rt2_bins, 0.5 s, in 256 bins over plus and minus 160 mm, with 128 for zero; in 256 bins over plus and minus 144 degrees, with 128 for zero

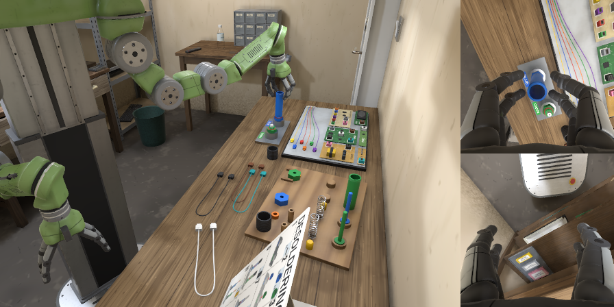R 272 -146 794, 0 0 -100, 9 100 0, 126, tips 18 -74 147, 18 74 147, -18 74 147, -18 -74 147. L 180 797 956, -3 24 -97, 100 9 0, 42, tips 18 29 147, 18 -29 147, -18 -29 147, -18 29 147. Base. Camera 959 -232 1427, -63 58 -51, 69 72 -3

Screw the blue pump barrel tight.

0 128 128 128 128 128 128 0 128 128 128 128 128 128 128 128 128 128 128 128 129 123 124 118 127 162 180 128 128 128 128 128 128 128 127 128 128 128 128 128 128 128
